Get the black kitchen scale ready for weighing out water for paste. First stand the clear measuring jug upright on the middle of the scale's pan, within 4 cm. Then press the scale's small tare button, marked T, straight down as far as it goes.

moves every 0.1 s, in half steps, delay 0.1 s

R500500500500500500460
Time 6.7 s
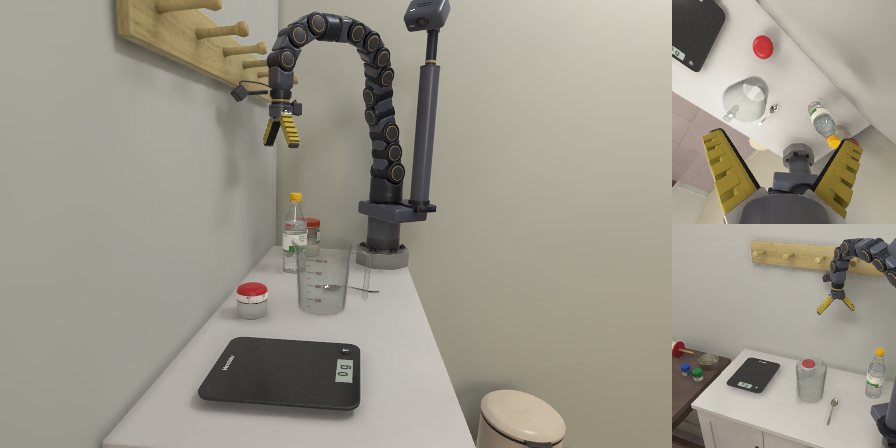C512 R472502471501600500448500586088e507435498

R510510497497502499460
R525524496494504497460
R541544492488508495468
R558564490485512492500
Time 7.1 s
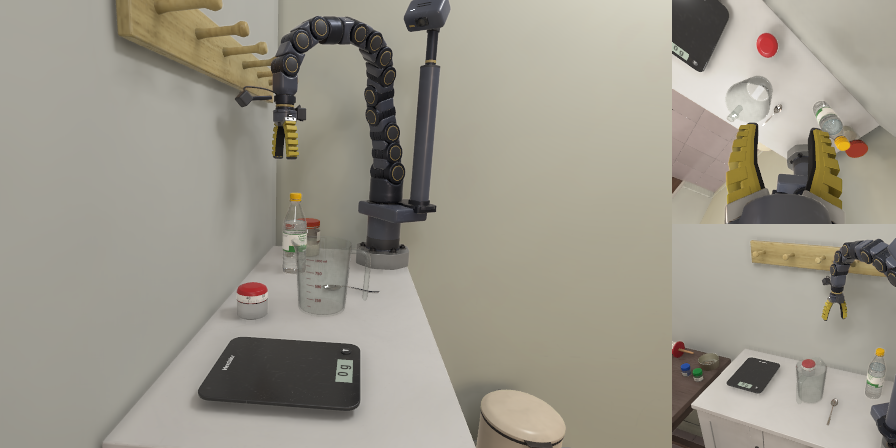C512 R477508470503600495451505587044e510436498

R562578490482514491500
R558584495479514490500
R547588500480514492500
R534592505482514491500
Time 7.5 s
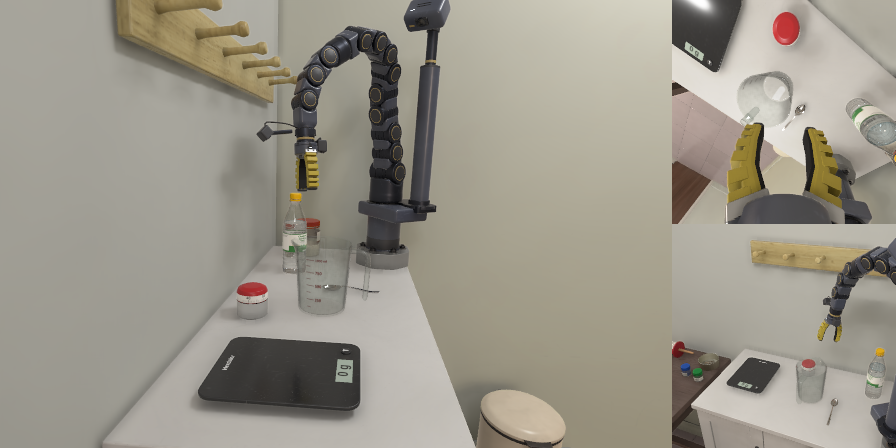C512 R489526468508598480462521590044e510442499

R524580508485510492500
R515560508488508495500
R507534505
hold
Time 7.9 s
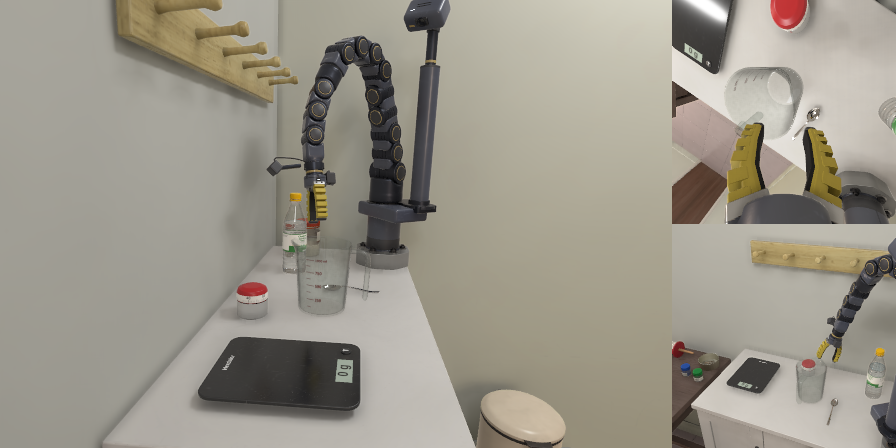C512 R493540470510595471468530590044e501449502

hold
hold
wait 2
R497520499
R496540497
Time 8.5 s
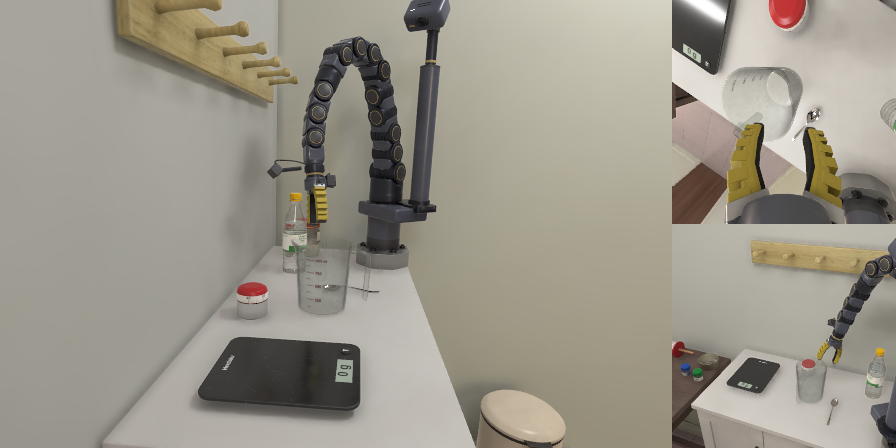C512 R493540470510595471468530590044e499450502

R499556498
R500562500500500500490
R500552500
R501534502
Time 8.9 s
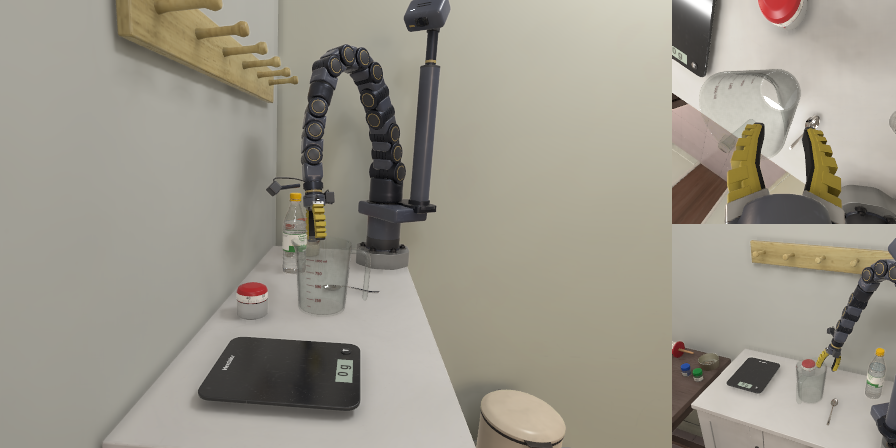C512 R493552469511595471468531590036e492460499

R499516503
hold
R500500500
R500500500500502500464
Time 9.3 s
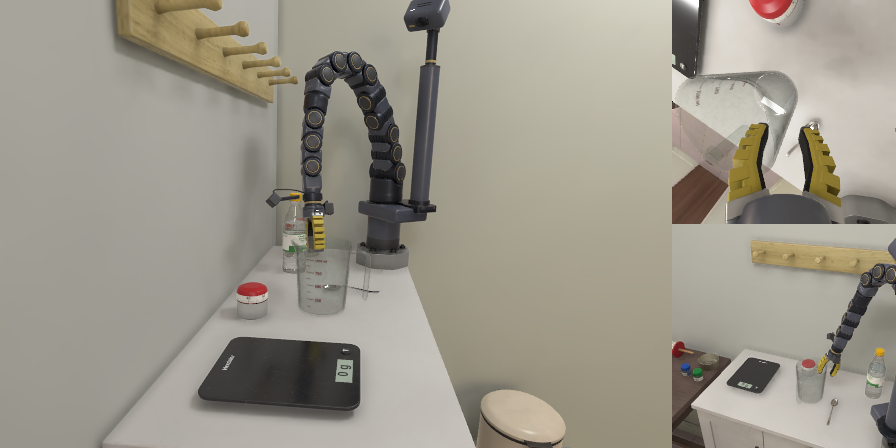C512 R493555469511595471468531590036e490462499

hold
R500500500500500500500
hold
hold
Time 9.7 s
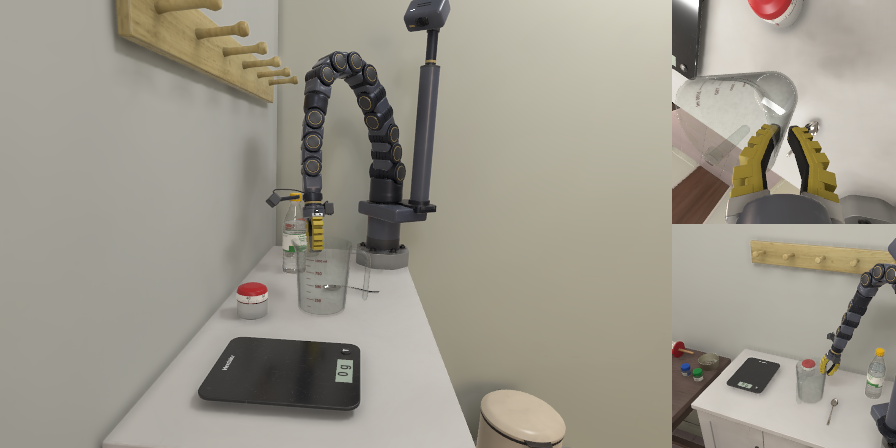C512 R493555469510595471468531590001e490462499

hold
R500498500
R502482499
R502462499
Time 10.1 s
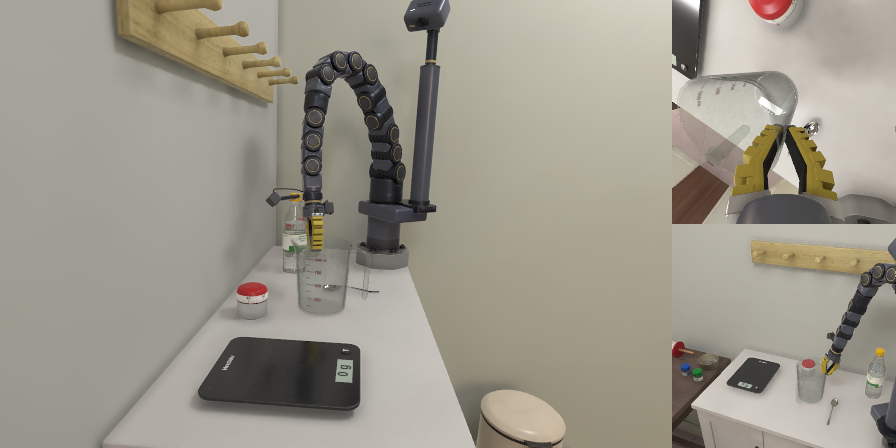C512 R493554469510595471468530590000e492460499

R499452498
R500454500
R500470500
hold
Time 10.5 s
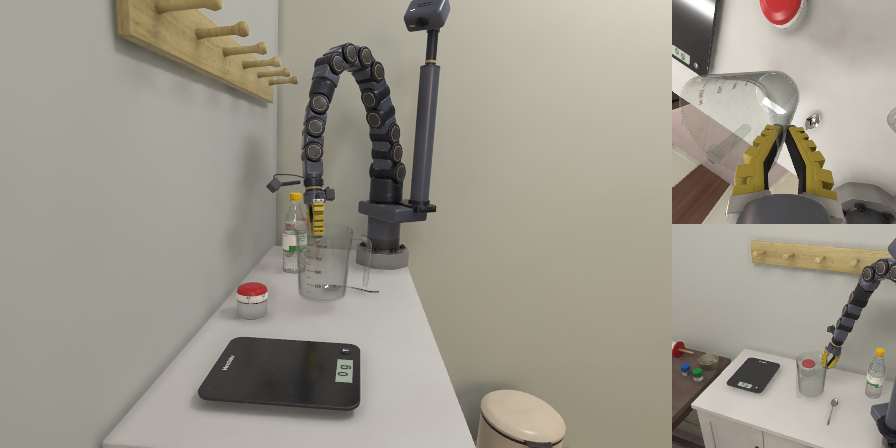C512 R493545469510595471468530590000e497453501

hold
hold
R499500480497504499500
R497500459497510499500
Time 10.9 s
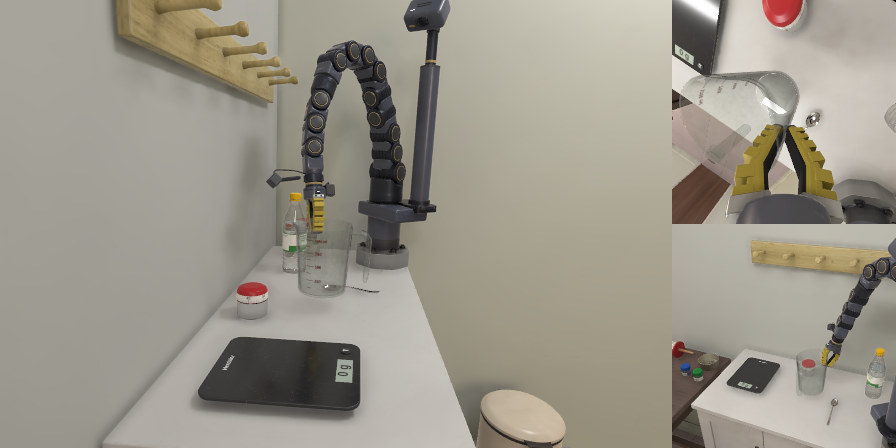C512 R493545468510595471470531590000e497453500

R492498432500516500500
R490498411500522500500
R491500396498526501500
R492500394497528499500
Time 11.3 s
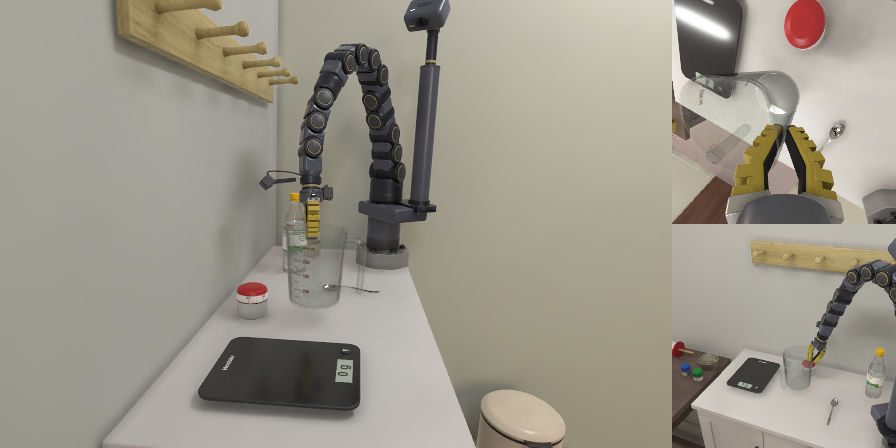C512 R491545450505595470484530594000e504457485

R491498390497528499500
R491498390497528499500
R493498391497528499500
R494500393499528498500e489548452
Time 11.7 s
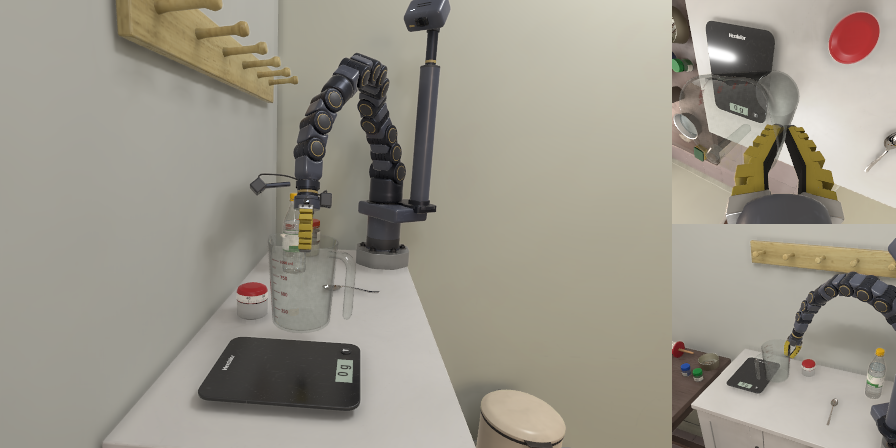C512 R489545425499595470504530595000e509466471

R492500398497526499500e473546453
R486500404498526501500e471548452
R485512427498522501500e478548457
R487528453496514502500
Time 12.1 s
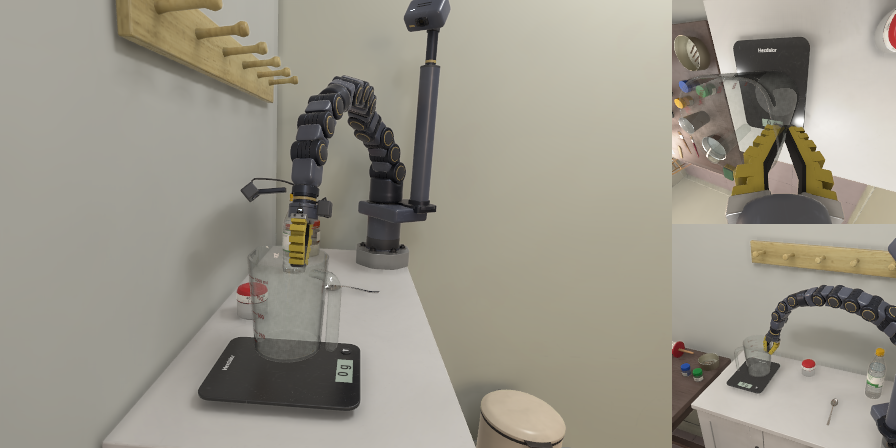C512 R487546405494595470521530593000e504476461

R493530479498506501500
R496518493
R498510501
R498506501500500500526
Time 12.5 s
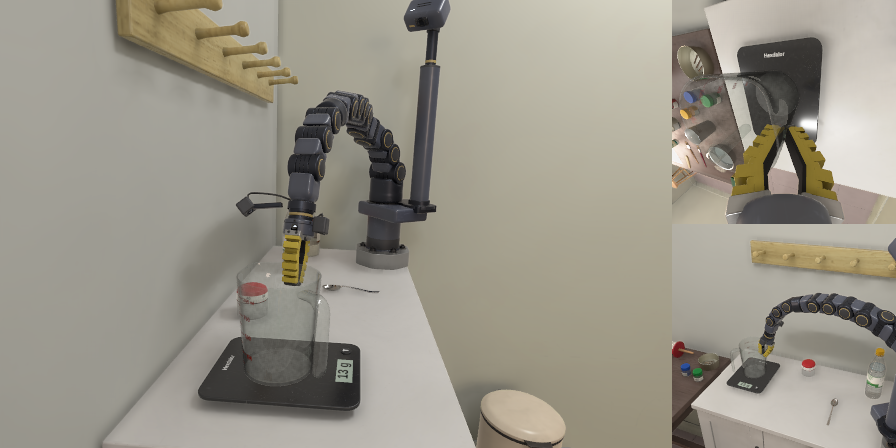C512 R486550402493595470523531592000e503481458

hold
hold
hold
hold
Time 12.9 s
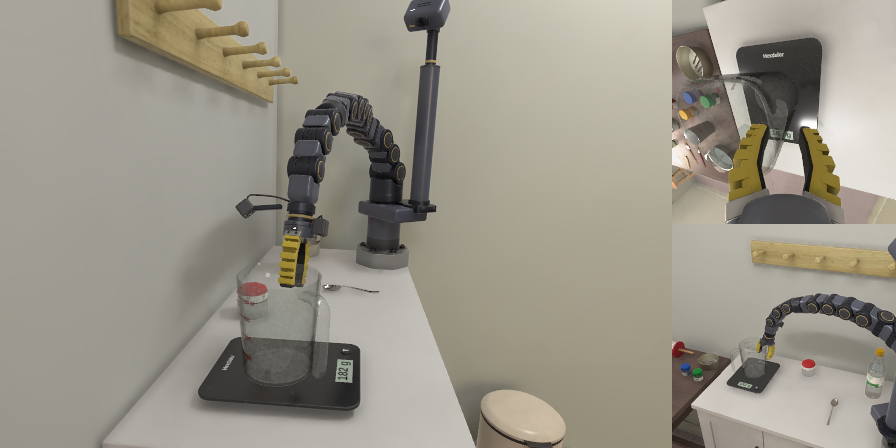C512 R486551402493595470524531592034e503482458

hold
R500472500
R502446499
R511432499505504497500
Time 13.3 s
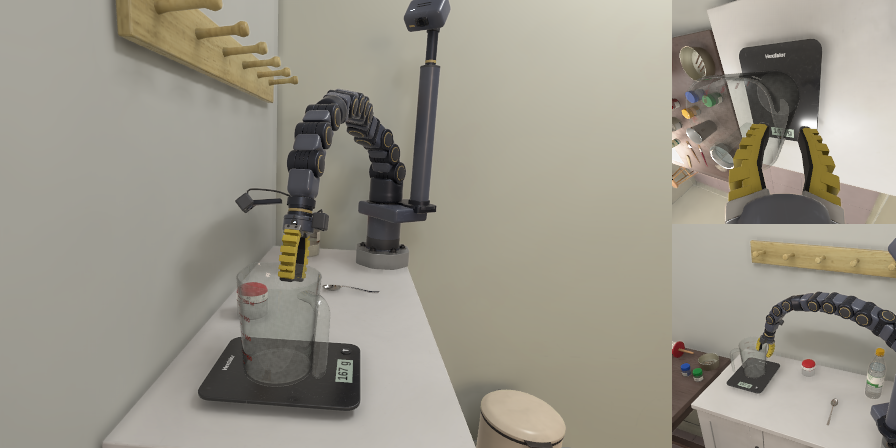C512 R486545402493595470524531592034e503478459

R526434498512508496500
R559456492515512494500
R587488489518516491466
R588522491520518490500
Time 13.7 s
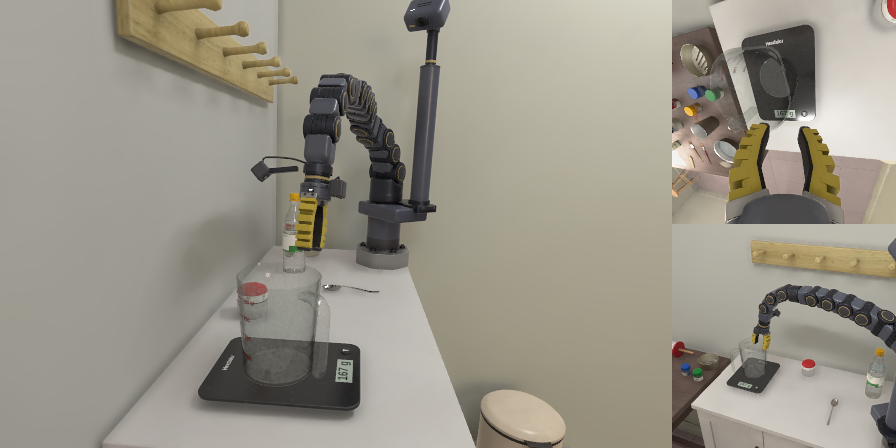C512 R498536401495598480533520592031e510475456

R571550495519516493500
R545578495511510494500
R520602499
R506608499
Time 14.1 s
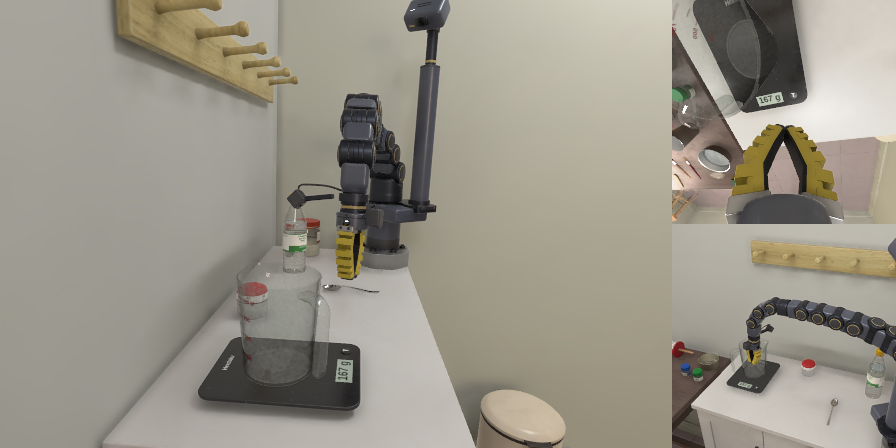C512 R509552400498599489541510591000e515487450

R501604502
R500576500500500500500
R500550500
R500526500
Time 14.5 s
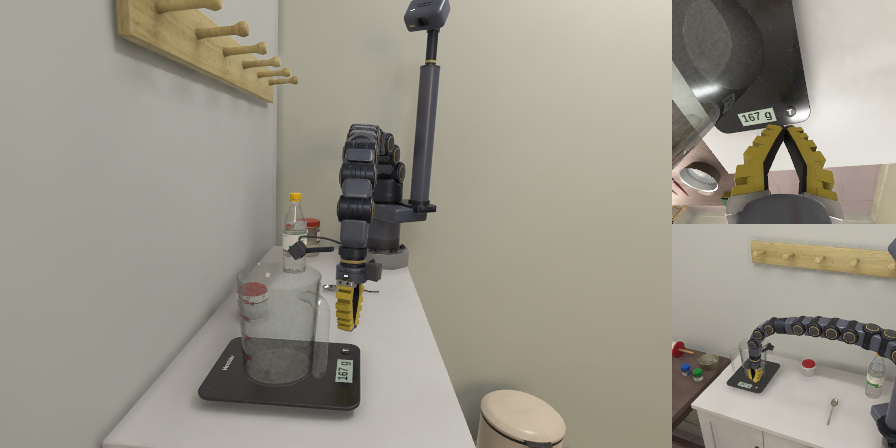C512 R509569400498599490541510591000e514500448

hold
hold
hold
R498512501
R496524500
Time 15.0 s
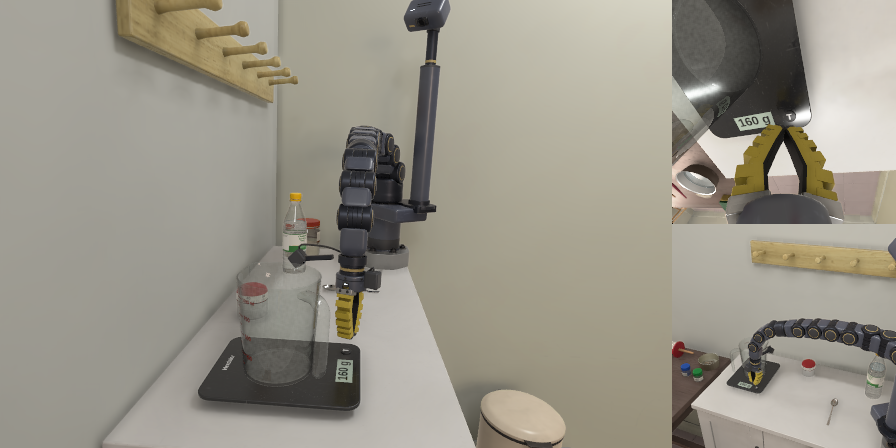C512 R509571400498599489541510591000e514501448

R496528502
R499528503
R500524500
R500520500
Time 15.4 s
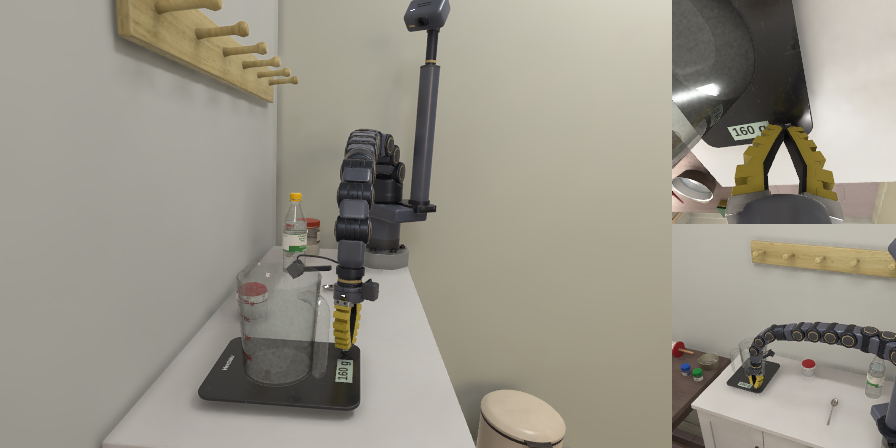C512 R508577400498599490541510591000e514506448

R500514500
R500514500
hold
hold
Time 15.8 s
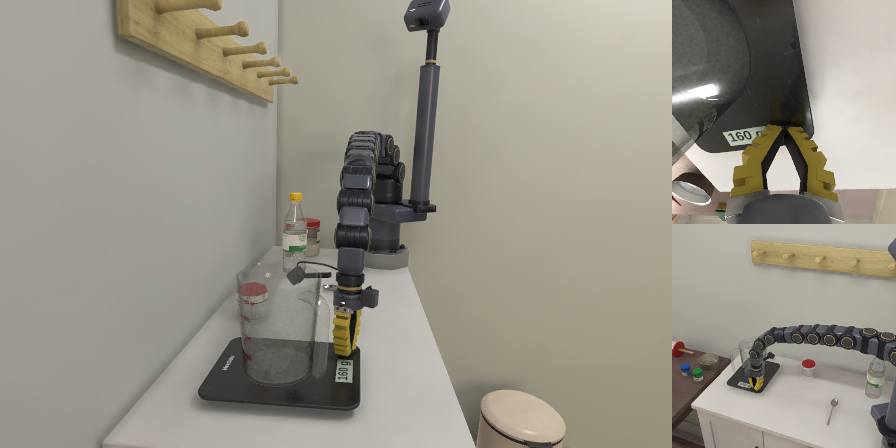C512 R508578400498599490541510591000e514507448

R500488500
R501458502
R506422503
R514400506500500500540
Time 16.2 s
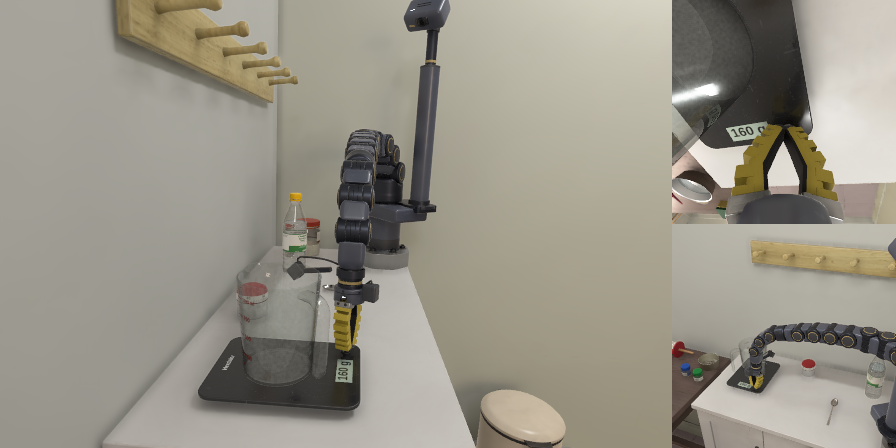C512 R508572400498599490541510591000e514499449

R519388506500500500540
R522390509500500500540
R522392509500500500540
R522396507500500500540
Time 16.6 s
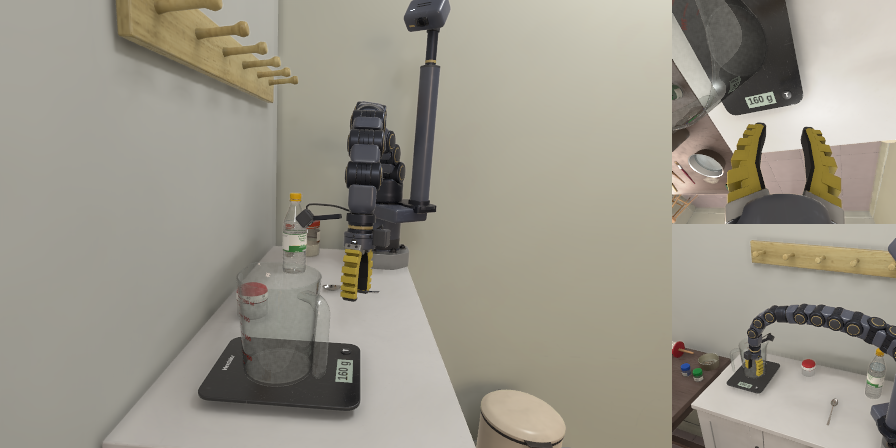C512 R513548402498599489541511590050e519479452

R517418507502500499527
R512444505
R506472503
hold
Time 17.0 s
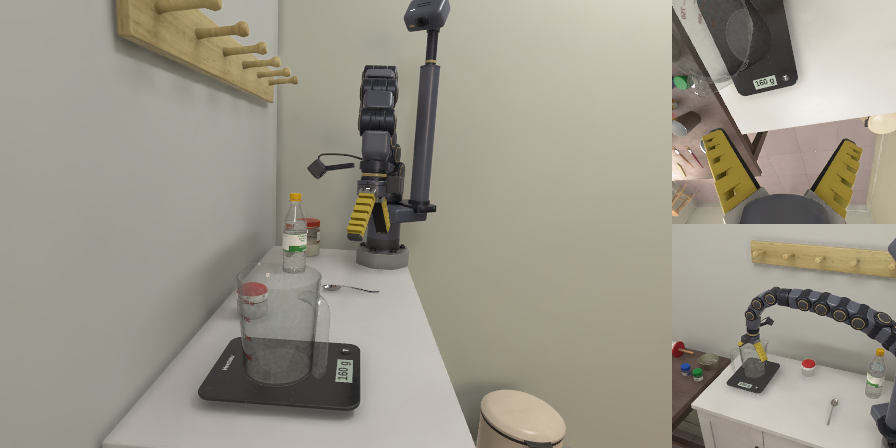C512 R516532403498599490541510591088e521470455

hold
hold
hold
hold
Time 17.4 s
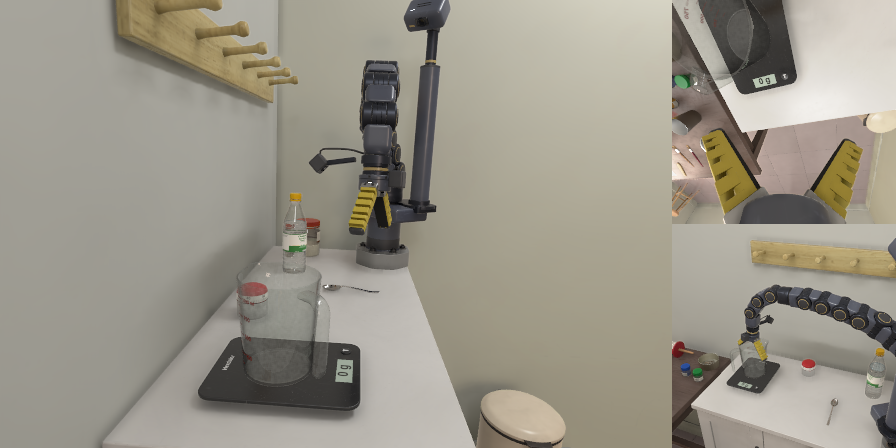C512 R516532403498599490541510591088e521471455

hold
hold
hold
hold
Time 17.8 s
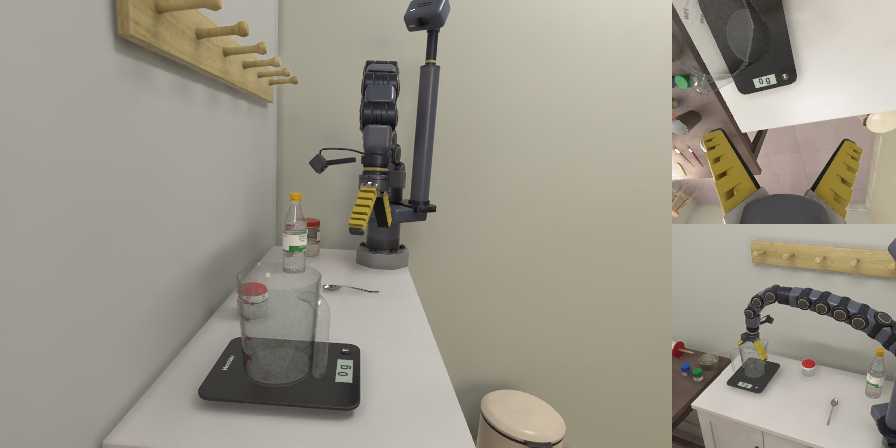C512 R516532403498599490541510591088e521471455

done
